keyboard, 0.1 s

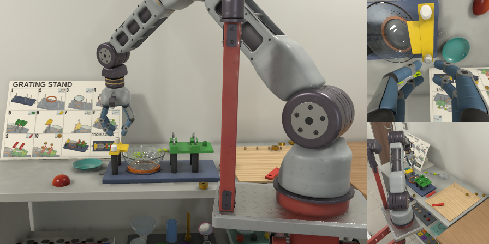R -213 308 1238, -1 98 17, -100 0 -5, 24, tips 19 -20 147, 18 20 147, -18 17 146, -18 -17 146. Base. Camera 1281, 0 22 97, 100 0 0

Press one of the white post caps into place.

> x1 middle 0 1 0
